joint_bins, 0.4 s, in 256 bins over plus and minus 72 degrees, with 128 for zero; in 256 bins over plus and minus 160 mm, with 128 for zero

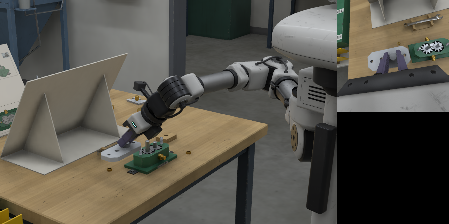R joints 41 97 -81 133 -122 84 81, 702 185 122, 67 16 -72, 22 -98 0, 21. Torso joints 599. Base. Camera -402 1027 683, 70 -63 -33, -67 -74 0

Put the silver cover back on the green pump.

152 126 131 126 133 114 106 0 126 128 128 128
